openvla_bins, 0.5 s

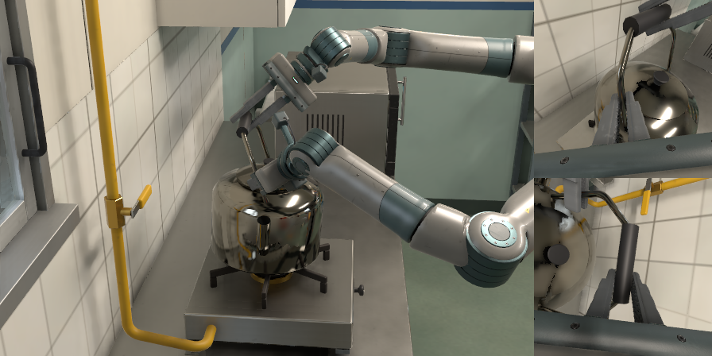R -58 -118 1627, -76 65 4, -63 -73 -26, 26. L -20 7 1548, -40 20 89, 76 -48 45, 11. Camera 1845, -1 -91 -41

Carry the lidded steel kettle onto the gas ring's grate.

128 137 133 128 128 128 1 128 137 132 128 128 128 0
